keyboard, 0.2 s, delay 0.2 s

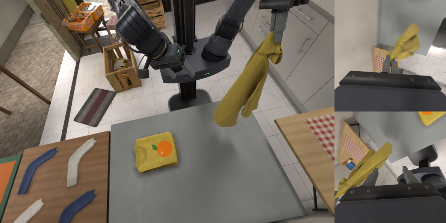R -6 407 395, 48 87 6, -81 42 40, 70. L 263 311 405, 9 90 -42, -19 43 88, 2. Base. Camera 911, -12 85 52, 99 14 0

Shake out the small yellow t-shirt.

R> a2 f35 k1 q4 l6 L> a6 r2 s3 x2
